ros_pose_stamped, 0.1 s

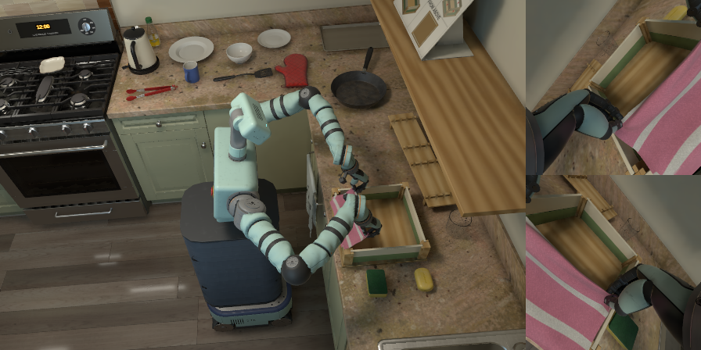R 489 -299 1052, -20 1 -98, 98 -1 -20, 0, tips 13 37 102, 18 46 104, 4 46 104. L 491 -96 1053, -19 0 -98, -98 1 19, 0, tips 14 -39 102, 20 -46 105, 4 -45 103. Base. Camera 154 -1159 2421, -1 65 -76, 100 -6 -7
right_pose: {position: {x: 0.4892, y: -0.2987, z: 1.0517}, orientation: {x: -0.707, y: -0.700, z: 0.068, w: 0.074}}
right_gripper: {position: 0.0000}
right_thumb: {thumb_x: 0.0130, thumb_y: 0.0374, thumb_z: 0.1018}
right_index: {index_x: 0.0180, index_y: 0.0464, index_z: 0.1044}
right_middle: {middle_x: 0.0041, middle_y: 0.0458, middle_z: 0.1037}
left_pose: {position: {x: 0.4914, y: -0.0965, z: 1.0526}, orientation: {x: 0.700, y: -0.708, z: -0.070, w: 0.068}}
left_gripper: {position: 0.0000}
left_thumb: {thumb_x: 0.0137, thumb_y: -0.0387, thumb_z: 0.1017}
left_index: {index_x: 0.0201, index_y: -0.0465, index_z: 0.1048}
left_middle: {middle_x: 0.0037, middle_y: -0.0448, middle_z: 0.1035}
base: {forward: 0.0000, left: 0.0000, turn_left: 0.000}

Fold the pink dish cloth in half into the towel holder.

right_pose: {position: {x: 0.4892, y: -0.2987, z: 1.0518}, orientation: {x: -0.707, y: -0.700, z: 0.068, w: 0.074}}
right_thumb: {thumb_x: 0.0153, thumb_y: 0.0526, thumb_z: 0.0945}
right_index: {index_x: 0.0163, index_y: 0.0340, index_z: 0.0982}
right_middle: {middle_x: 0.0041, middle_y: 0.0412, middle_z: 0.1015}
left_pose: {position: {x: 0.4921, y: -0.0950, z: 1.0530}, orientation: {x: 0.700, y: -0.708, z: -0.070, w: 0.068}}
left_thumb: {thumb_x: 0.0158, thumb_y: -0.0545, thumb_z: 0.0937}
left_index: {index_x: 0.0170, index_y: -0.0332, index_z: 0.0987}
left_middle: {middle_x: 0.0039, middle_y: -0.0402, middle_z: 0.1013}
